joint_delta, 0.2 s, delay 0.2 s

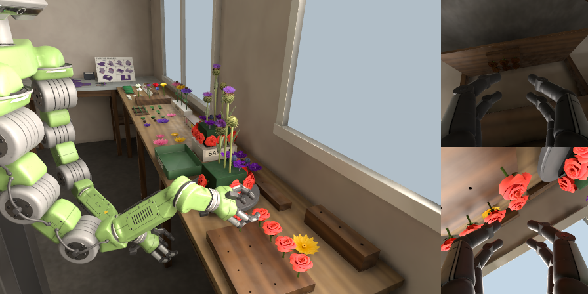R joints 12 6 22 98 51 -81 -58, 682 -212 1011, 85 26 -46, 0 87 49, 44, tips 19 -30 146, 18 30 146, -18 30 147, -18 -29 147. L joints -53 -18 35 63 -23 -82 1, 448 -14 709, 69 20 -70, -10 98 18, 44, tips 19 30 146, 18 -30 147, -18 -30 147, -18 30 146. Torso joints 695. Base. Camera 392 -894 1530, 24 88 -40, 97 -25 4

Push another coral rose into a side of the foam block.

R559507474435503643701499t500500500i500500500m500500499r500500500 L500500500500500500500499t500501500i500500500r500501500 B500500500
